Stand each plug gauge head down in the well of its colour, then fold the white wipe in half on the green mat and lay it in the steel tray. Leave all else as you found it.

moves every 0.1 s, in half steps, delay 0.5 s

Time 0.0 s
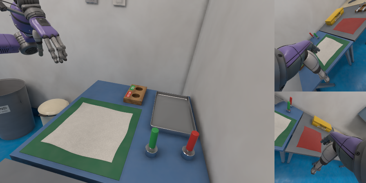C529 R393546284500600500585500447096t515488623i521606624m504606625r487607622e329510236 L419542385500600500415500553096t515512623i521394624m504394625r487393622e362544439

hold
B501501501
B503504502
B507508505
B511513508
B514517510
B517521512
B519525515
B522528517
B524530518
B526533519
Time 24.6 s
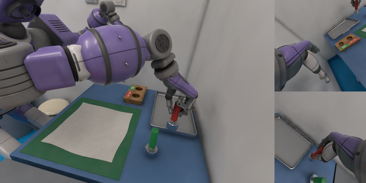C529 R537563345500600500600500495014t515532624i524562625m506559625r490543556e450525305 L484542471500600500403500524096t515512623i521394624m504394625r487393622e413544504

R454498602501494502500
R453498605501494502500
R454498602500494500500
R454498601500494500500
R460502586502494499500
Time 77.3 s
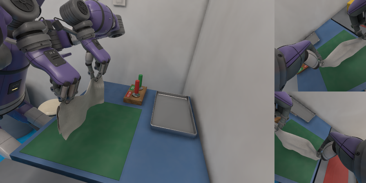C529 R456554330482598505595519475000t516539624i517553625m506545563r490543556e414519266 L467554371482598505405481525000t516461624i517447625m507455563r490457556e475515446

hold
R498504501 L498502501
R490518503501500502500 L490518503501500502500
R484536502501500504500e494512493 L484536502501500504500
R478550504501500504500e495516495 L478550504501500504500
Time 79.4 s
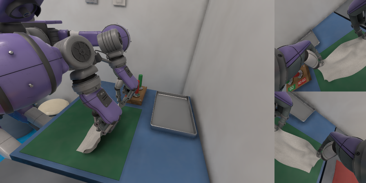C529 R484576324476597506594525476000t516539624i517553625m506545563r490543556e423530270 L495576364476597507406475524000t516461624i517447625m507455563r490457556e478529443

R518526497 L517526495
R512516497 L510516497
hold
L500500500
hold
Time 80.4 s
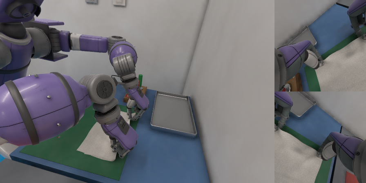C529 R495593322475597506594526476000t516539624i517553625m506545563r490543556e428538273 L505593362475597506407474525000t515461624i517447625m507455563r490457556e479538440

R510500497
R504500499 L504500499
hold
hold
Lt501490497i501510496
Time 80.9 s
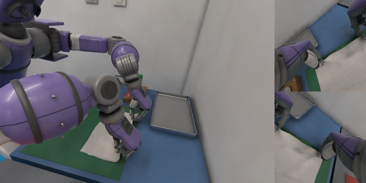C529 R499593321475597506594526476000t516539624i517553625m506545563r490543556e430538275 L509593361475597506407474525000t515461624i517447625m507455563r490457556e479538438

R502500499t500503498i500497498m500500502r500499502 L502500499t500497498i500503498m500500502r500501502
Rt500490500i499511500m500497504r500499505 Lt500510500i499489500m500503504r500501505
R502500499t499481501i498520501m500499506r500496507 L502500499t500519501i499480501m500501509r500503509
R502498499499500498500t499480501i498521501r500498507 L502498499499500496500t500520501i499479501
R502494501498500492500t500488501i499513501m500500504r500499505 L500494500498500492500t500512501m499499506r500501505
R499488502496500485500t500495500i500504500m500500502r500501503 L498490501496500485500i499495500m499500503
R496484501494500479500m500500505 L496484501496500478500
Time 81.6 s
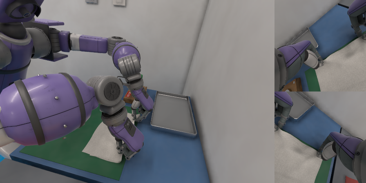C529 R500593320475597506594525476000t516539623i517554624m506545564r490542557e430538275 L510593361475597506407474525000t515461623i516447625m507455564r490457557e479538437

R494480500493500475500r500500501 L494480502495500474500m500500501
R488478501495500474500 L488476503493500475500i500501500
R479478506495500476500 L479478508493500477500e495488526
R470482511495500481500 L470482513495500481500e494488524
R460492513496500487500 L461494515496500487500e494496524
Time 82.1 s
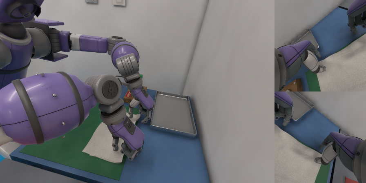C529 R500591321483598504595518475024t515519624i515574626m506543571r490540565e428537273 L511591361483598504405483525025t515481625i515425625m506457574r490460566e479537440

R454502515497500490500 L455502517497500490500
R460510513 L461508515
R469512509 L470512511
R483510505 L483512507
R492506502
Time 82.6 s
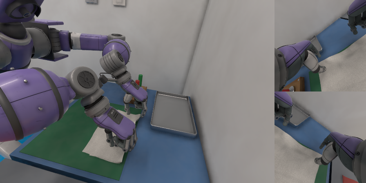C529 R497586322502600499597497475025t515519624i515574625m506543574r490540566e423537269 L507586362503600499403503526025t515481625i515425626m506457574r490460566e478536445

L498502501
hold
R500500500
hold
R500502500499500498500 L500500500499500498500
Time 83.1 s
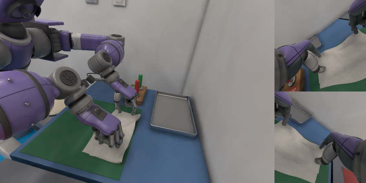C529 R488588324507600498597493475025t515519624i515574625m506543574r490540566e420539267 L498588365507600498404507525025t515481625i515425626m506457574r490460566e477537449

R498508501498500492500 L498508501498500492500
R498516501496500487500 L498516501499500488500
R498516501 L498518501497500490500
R498510501 L500514500
L502510501
L500506500
L500504500
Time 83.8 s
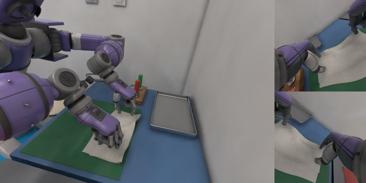C529 R487589325510599497596489475025t515519624i515574625m506543574r490540566e419540267 L498589365510599497404511525025t515481625i515425626m506457574r490460566e476539449

R500502500 L500504500
hold
R502502499 L500504500
R502502499
L500504500
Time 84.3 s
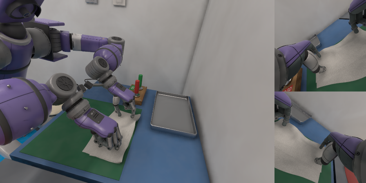C529 R487591325513599496596486475025t515519624i515574625m506543574r490540566e419541267 L498592365513599496404514525025t515481625i515425626m506457574r490460566e476541449

R500502500
hold
L502502499
hold
hold
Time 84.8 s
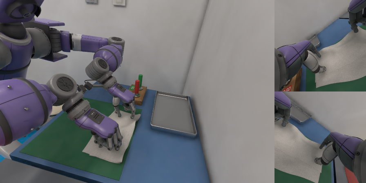C529 R488591325513599496596486475025t515519624i515574625m506543574r490540566e419541267 L498593365513599496404514525024t515481625i515425626m506457574r490460566e476541449

hold
R500502500
hold
hold
Lt500500499
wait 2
L500502500t500499500
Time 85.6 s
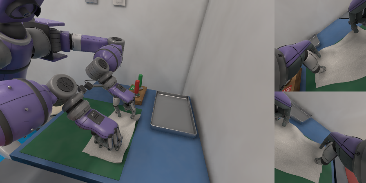C529 R487592325513599496596486475025t515519624i515574625m506543574r490540566e419542267 L498593365513599496404514525025t515481625i515425626m506457574r490460566e476541449

hold
L500502500
R500502500
hold
hold
Lt500499501
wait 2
R502502499
hold
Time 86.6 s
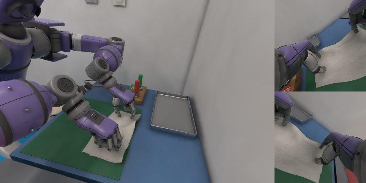C529 R487592325513599496596486475025t515519624i515574625m506543574r490540566e419542267 L498593365513599496404514525024t515481625i515425626m506457574r490460566e476541449

hold
hold
R500502500
hold
hold
Lt501499499
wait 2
R490502503 L492502502
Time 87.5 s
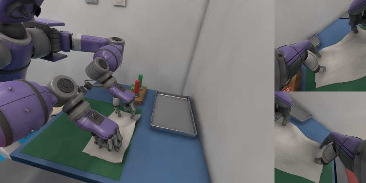C529 R488592325513599496596486475025t515519624i515574625m506543574r490540566e419542267 L498593365513599496404514525024t515481625i515425626m506457574r490460566e476541449

R476502505 L483502505
R467502507 L477502507
R463500510 L473500506t500502501
R465500510 L473500506t500503501
R469500509 L475502507t500504501
R477502507500500500500 L483502505
R485500504 L488500503t500505501
R492494502 L494494502
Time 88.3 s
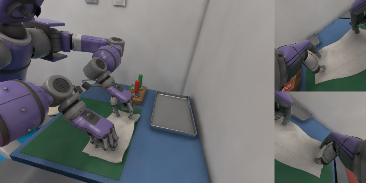C529 R483593325513599496596486475025t515519624i515574625m506543574r490540566e418543266 L495593366513599496404514525022t515478624i515425626m506457574r490460566e476542450

R498484501 L500486500
R506472498501500504500 L508474498501500502500e502478499
R515466496502500508500 L515468496502500506500t500499500
R531474493503500510500 L527472494503500510500
R547486491502500508500 L540484493503500510500
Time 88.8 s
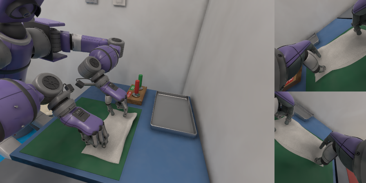C529 R476593327514599496596486475025t515519624i515574625m506543574r490540566e416543265 L490593368513599496404514525023t515479624i515425626m506457574r490460566e476542450

R557496488502500508500 L548492493503500510500
R559500487503500510500 L550498494503500510500
R551504488502500508500 L542502494502500508500
R537504492502500506500 L532504495502500506500e502494493
R520504496 L518504497
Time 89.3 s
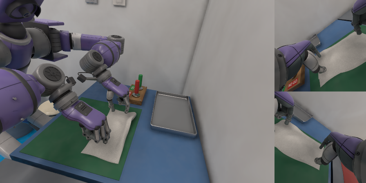C529 R479586327509600498596491475025t515519624i515574625m506543574r490540566e417539266 L493587367509600497404510525026t515482625i515425626m506457574r490460566e476538450

R510502497 L510502499
R504500499
L500500500
hold
hold
